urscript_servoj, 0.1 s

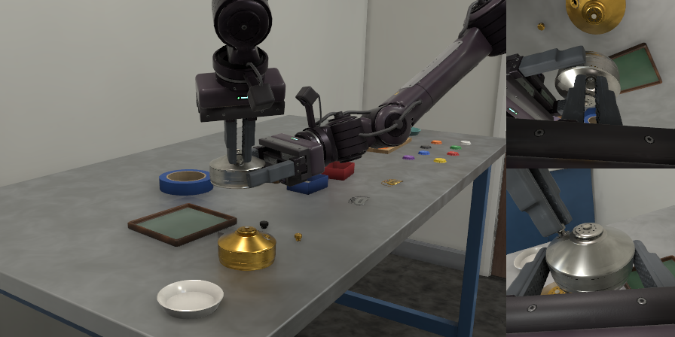R joints 64 19 -113 74 25 13 -108, 550 151 968, 33 93 -14, 94 -33 -1, 84. L joints 80 58 -88 106 -61 -6 96, 525 180 1006, 28 -31 -91, 64 77 -6, 10. Torso joints 819. Camera 28 767 1184, 61 -75 -25, -78 -63 0
servoj([1.1104, 0.3371, -1.9639, 1.2858, 0.4328, 0.2339, -1.8827]) # right
rq_move(61) # right
servoj([1.3954, 1.0179, -1.5292, 1.8565, -1.0592, -0.1111, 1.6686]) # left
rq_move(232) # left
set_torso([0.819])

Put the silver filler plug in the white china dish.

servoj([1.1070, 0.3345, -1.9639, 1.2805, 0.4370, 0.2357, -1.8847]) # right
rq_move(84) # right
servoj([1.3566, 1.0174, -1.4822, 1.8508, -1.0792, -0.1157, 2.1089]) # left
rq_move(255) # left
set_torso([0.820])
